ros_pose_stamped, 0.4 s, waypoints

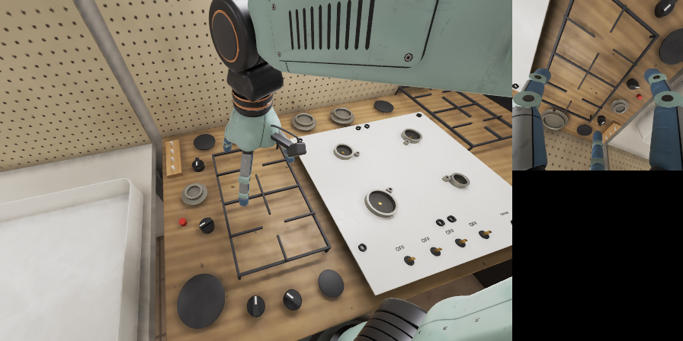R 327 112 1006, 0 0 -100, 0 100 0, 142, tips 0 -82 147, 71 41 147, -71 41 147. Base. Head -17 53. Camera 64 188 1349, 58 -18 -80, -29 -96 0
pose: {position: {x: 0.3268, y: 0.1124, z: 1.0057}, orientation: {x: 0.000, y: 1.000, z: 0.000, w: 0.000}}
gripper: {position: 0.1421}
thumb: {thumb_x: 0.0000, thumb_y: -0.0818, thumb_z: 0.1467}
index: {index_x: 0.0707, index_y: 0.0408, index_z: 0.1467}
middle: {middle_x: -0.0707, middle_y: 0.0407, middle_z: 0.1467}
base: {forward: 0.0000, left: 0.0000, turn_left: 0.000}
head: {pan: -0.299, tilt: 0.920}

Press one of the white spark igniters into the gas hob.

pose: {position: {x: 0.3369, y: 0.1229, z: 0.9992}, orientation: {x: 0.000, y: 1.000, z: 0.000, w: 0.000}}
gripper: {position: 0.1279}
thumb: {thumb_x: 0.0000, thumb_y: -0.0703, thumb_z: 0.1467}
index: {index_x: 0.0612, index_y: 0.0353, index_z: 0.1467}
middle: {middle_x: -0.0612, middle_y: 0.0353, middle_z: 0.1467}
head: {pan: -0.300, tilt: 0.918}
